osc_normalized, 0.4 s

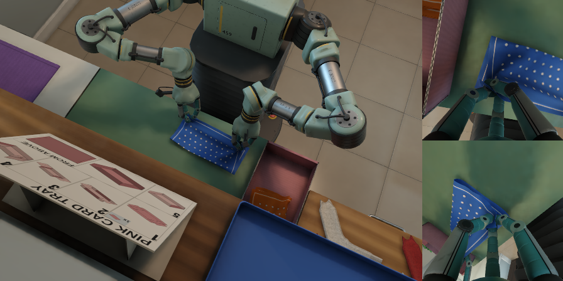R 374 -56 24, 33 27 -90, -94 11 -31, 0, tips 0 -8 148, 4 5 148, -5 3 148. L 404 157 30, 37 3 -93, 67 -70 25, 14, tips 0 -10 141, -19 -7 136, -6 14 142. Base. Camera 877 241 1191, -36 -15 -92, -44 90 3

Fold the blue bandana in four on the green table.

[0.043, -0.007, 0.055, -0.001, 0.020, 0.000, 0.41, 0.000, 0.000, 0.000, 0.000, 0.000, 0.000, 0.000, 0.000, 0.000, 0.169, -0.037, 0.143, 0.011, 0.141, 0.000, 0.46, 0.000, 0.000, 0.000, 0.000, 0.000, 0.000, 0.000, 0.000, 0.000, 0.000, 0.000, 0.000]
